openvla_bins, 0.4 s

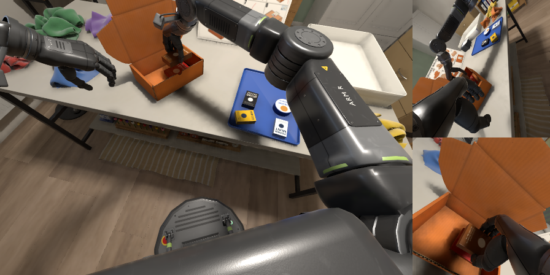R -122 -324 589, -4 47 88, -67 -66 33, 50, tips 15 14 124, 21 79 125, 4 79 125, -12 80 121, -28 75 109. L -305 -152 425, -13 27 96, -92 34 -22, 42, tips 15 -18 124, 21 -75 125, 4 -75 125, -12 -75 121, -28 -77 109. Base. Camera 1245, 4 -47 -88

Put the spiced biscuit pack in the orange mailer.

120 140 163 128 128 128 95 129 128 129 128 128 128 128 128 128 128 128 128 128 128 128 128 128 128 128 128 128 111 128 128 128 128 128 128 128 128 128 128 128 128 128 128 128 128 128 128
